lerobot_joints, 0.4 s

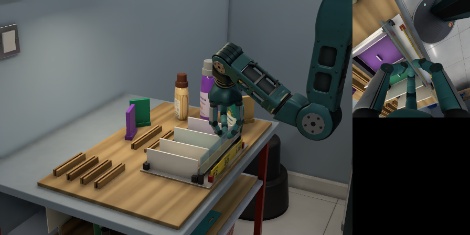R joints 35 -4 126 -33 -98 -136, 273 -207 953, -4 3 -100, 3 100 3, 0, tips 0 -7 151, 10 6 153, -6 3 151. Torso joints 787. Base. Camera 489 1038 1519, -6 -92 -38, -100 6 0
{"j1.pos": 34.9, "j2.pos": -4.4, "j3.pos": 125.9, "j4.pos": -32.9, "j5.pos": -98.4, "j6.pos": -135.8, "grip.pos": 0, "thumb_x.pos": 0.0, "thumb_y.pos": -6.6, "thumb_z.pos": 150.8, "index_x.pos": 10.1, "index_y.pos": 5.8, "index_z.pos": 152.6, "middle_x.pos": -5.5, "middle_y.pos": 3.2, "middle_z.pos": 151.1, "t1.pos": 786.7, "forward.pos": 0.0, "left.pos": 0.0, "turn_left.pos": 0.0}

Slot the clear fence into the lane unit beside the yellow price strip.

{"j1.pos": 36.9, "j2.pos": -5.7, "j3.pos": 122.5, "j4.pos": -30.4, "j5.pos": -93.8, "j6.pos": -134.1, "grip.pos": 9, "thumb_x.pos": 0.0, "thumb_y.pos": 9.5, "thumb_z.pos": 140.8, "index_x.pos": -15.2, "index_y.pos": -8.7, "index_z.pos": 134.1, "middle_x.pos": 15.3, "middle_y.pos": -8.7, "middle_z.pos": 134.4, "t1.pos": 786.7, "forward.pos": 0.0, "left.pos": 0.0, "turn_left.pos": 0.0}
